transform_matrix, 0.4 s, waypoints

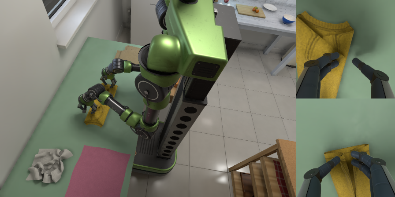R 416 -154 175, 7 -1 -100, -99 12 -7, 25, tips 0 -22 145, 12 21 147, -12 21 146. L 479 89 176, 6 1 -100, 99 12 6, 32, tips 0 25 146, 12 -24 147, -12 -24 147. Base. Camera 92 625 1190, 2 -58 -82, -98 -16 9
right matrix: -0.123 -0.990 0.066 0.416 -0.992 0.123 -0.008 -0.154 0.000 -0.066 -0.998 0.175; gripper: 0.025; thumb: 0.000 -0.022 0.145; index: 0.012 0.021 0.147; middle: -0.012 0.021 0.146
left matrix: -0.123 0.990 0.065 0.479 0.992 0.123 0.006 0.089 -0.002 0.065 -0.998 0.176; gripper: 0.032; thumb: 0.000 0.025 0.146; index: 0.012 -0.024 0.147; middle: -0.012 -0.024 0.147
base: 0.000 0.000 0.000

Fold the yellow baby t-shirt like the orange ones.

right matrix: -0.124 -0.990 0.065 0.425 -0.992 0.123 -0.009 -0.154 0.001 -0.066 -0.998 0.184; gripper: 0.031; thumb: 0.000 -0.025 0.145; index: 0.012 0.024 0.147; middle: -0.012 0.024 0.146
left matrix: -0.123 0.990 0.066 0.494 0.992 0.123 0.006 0.092 -0.003 0.066 -0.998 0.187
